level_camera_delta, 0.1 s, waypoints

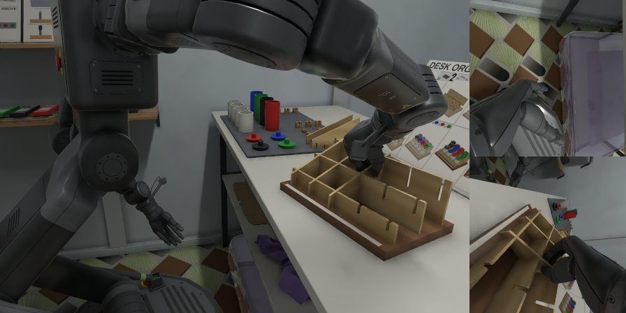R 272 252 600, 43 86 29, -50 -4 86, 0, tips 15 39 124, 24 54 125, 6 53 125, -10 43 56, -22 42 51. L -208 681 1028, 78 48 -40, 16 -77 -62, 96, tips 15 12 123, 21 -106 124, 4 -106 125, -13 -107 122, -28 -104 102. Base. Camera 1091, 0 34 94, 100 1 0

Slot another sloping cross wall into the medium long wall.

R500500500500500500506t500497500i500503500m500503500r500500500l501499500 L500500500500501500500t500500500i500500500m500500500 B500500500
